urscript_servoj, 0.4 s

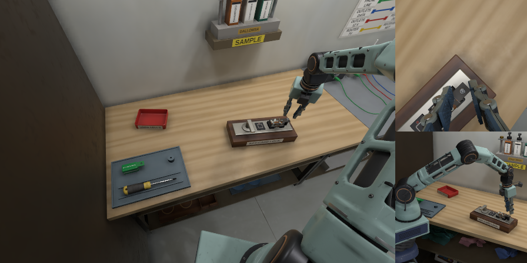R joints 33 53 35 81 -39 45 25, 660 -125 133, 21 -4 -98, -19 -98 0, 29. Torso joints 405. Base. Head 12 51. Camera -6 151 736, 61 13 -78, 21 -98 0
servoj([0.5770, 0.9214, 0.6137, 1.4170, -0.6843, 0.7903, 0.4330])
rq_move(202)
set_torso([0.405])
set_base([0.000, 0.000, 0.0000])
set_head([0.2104, 0.8910])

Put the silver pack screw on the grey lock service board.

servoj([0.5691, 0.9366, 0.6032, 1.4136, -0.6904, 0.7764, 0.4377])
rq_move(215)
set_head([0.2081, 0.8899])
